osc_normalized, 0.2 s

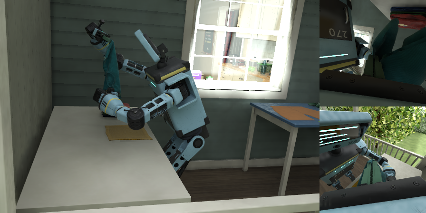R 457 -58 1404, -53 78 -32, 72 62 30, 2. L 396 -10 1061, -63 -76 -13, 77 -64 0, 3. Base. Camera 639 1944 1514, -26 -93 -26, -97 25 8

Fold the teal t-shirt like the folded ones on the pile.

[0.000, 0.000, 0.000, 0.000, 0.000, 0.000, 1.00, 0.000, 0.000, 0.000, 0.000, 0.000, 0.000, 0.96, -0.007, 0.020, 0.000]
